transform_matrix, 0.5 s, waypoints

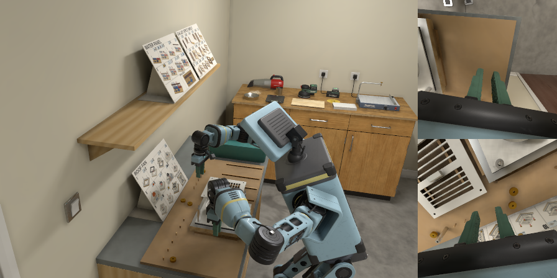R 568 -190 170, 0 1 -100, 36 93 1, 30. L 428 281 182, 1 1 -100, 29 96 1, 17. Base. Camera 330 1455 1141, 11 -90 -42, -99 -12 2
right matrix: -0.933 0.359 0.003 0.568 0.359 0.933 0.006 -0.190 -0.001 0.007 -1.000 0.170; gripper: 0.030
left matrix: -0.957 0.291 0.007 0.428 0.291 0.957 0.012 0.281 -0.003 0.014 -1.000 0.182; gripper: 0.017
base: 0.000 0.000 0.000

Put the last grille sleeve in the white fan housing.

right matrix: -0.920 0.392 0.009 0.592 0.392 0.920 0.009 -0.375 -0.005 0.012 -1.000 0.127
left matrix: -0.957 0.291 0.007 0.428 0.291 0.957 0.013 0.281 -0.003 0.014 -1.000 0.182
